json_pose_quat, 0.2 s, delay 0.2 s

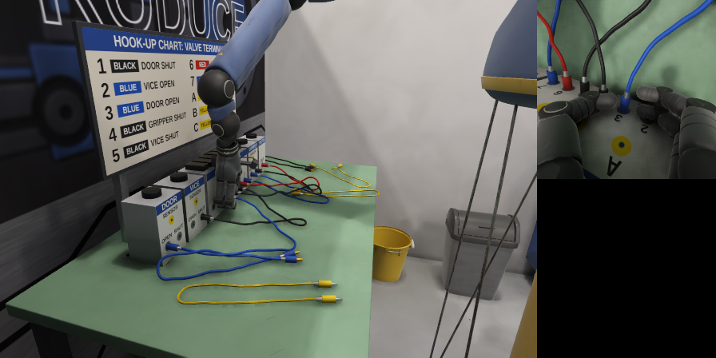R 756 -353 888, 0 -35 -94, 22 91 -34, 28, tips 0 -25 158, 15 24 160, -15 26 160. Base. Camera 673 595 1287, -3 -94 -33, -100 3 0
{"arm": {"position": [0.756, -0.353, 0.888], "rotation": [0.019, 0.108, 0.978, -0.176], "gripper": 0.028, "thumb": [0.000, -0.025, 0.158], "index": [0.015, 0.024, 0.160], "middle": [-0.015, 0.026, 0.160]}, "base": [0.000, 0.000, 0.000]}

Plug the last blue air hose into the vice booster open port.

{"arm": {"position": [0.732, -0.314, 0.929], "rotation": [0.032, 0.014, 0.986, -0.164], "gripper": 0.027, "middle": [-0.015, 0.023, 0.160]}}
